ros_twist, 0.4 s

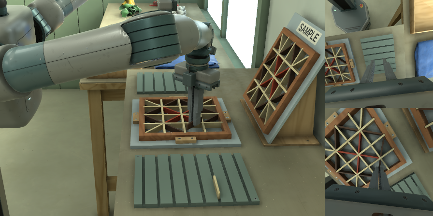R 601 -49 43, 0 0 -100, 72 -70 0, 5. L 530 372 155, 0 0 -100, 0 100 0, 30. Camera 455 -1127 602, 4 90 -43, 100 -4 0

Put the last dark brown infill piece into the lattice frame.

right_twist: {linear: {x: 0.001, y: 0.000, z: -0.022}, angular: {x: 0.00, y: 0.00, z: 0.00}}
right_gripper: {position: 0.000}
left_twist: {linear: {x: 0.000, y: 0.000, z: 0.000}, angular: {x: 0.00, y: 0.00, z: 0.00}}
left_gripper: {position: 0.030}
